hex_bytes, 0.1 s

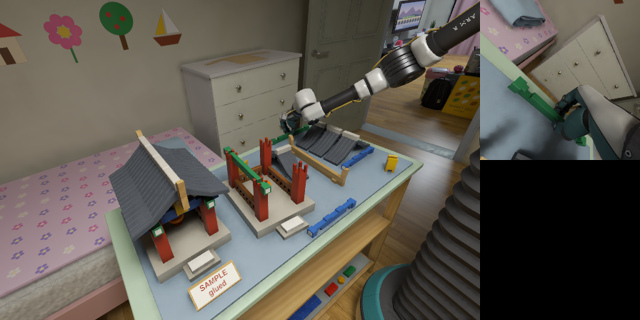R 198 515 991, 21 97 15, -57 0 82, 8, tips 15 33 124, 23 56 125, 6 56 125, -10 40 65, -21 39 58. Base. Camera 545, -4 55 84, 100 7 0

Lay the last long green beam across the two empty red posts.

7F57FE7F4800800800FFF8008008008008008008008008008008007F2800800800800800800
